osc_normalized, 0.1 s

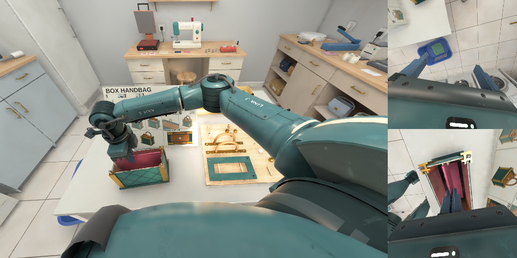R 457 25 135, 0 -1 -100, 94 -34 0, 2. L 475 377 426, 0 0 -100, -61 79 0, 110. Base. Head -29 46. Camera 100 -39 582, 61 -34 -72, -49 -87 0

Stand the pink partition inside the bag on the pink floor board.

[0.001, 0.002, -0.057, 0.000, 0.000, 0.000, 1.00, 0.000, 0.000, 0.000, 0.000, 0.000, 0.000, -1.00, 0.000, 0.000, 0.000, 0.000, 0.000]
